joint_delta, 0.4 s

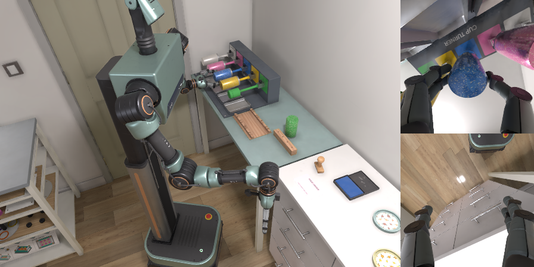R joints 17 1 86 1 -103 -90, 507 -246 931, 0 0 -100, 0 100 0, 126, tips 0 -75 146, 12 74 147, -12 74 147. L joints -43 40 44 56 71 -100, 148 723 955, 86 51 3, -45 74 50, 59, tips 0 40 145, 12 -36 146, -12 -36 147. Torso joints 873. Base. Camera 497 -931 1976, -22 71 -66, 97 21 -10

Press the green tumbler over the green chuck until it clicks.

R500500501500500500500t500500500i500500500m500500500 L461485526510526487525t500511500i500486500m500486500 B500500500
